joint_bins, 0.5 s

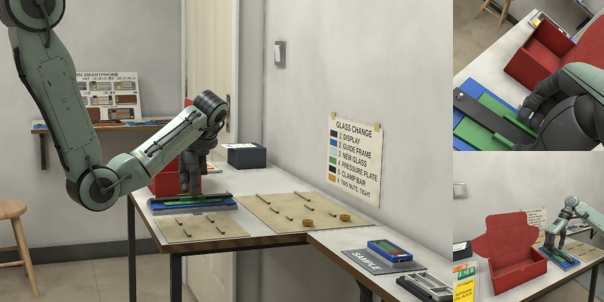R joints -17 12 112 37 -107 -57, 471 245 894, 1 0 -100, 1 100 0, 34, tips 20 30 148, 31 83 150, 9 83 150, -14 49 78. Torso joints 642. Camera 92 -1307 1288, 29 94 -18, 96 -29 1

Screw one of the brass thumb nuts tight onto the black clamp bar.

128 130 131 129 124 131 75 128 128 128 128 128 128 128 128 128 128 128 129 128
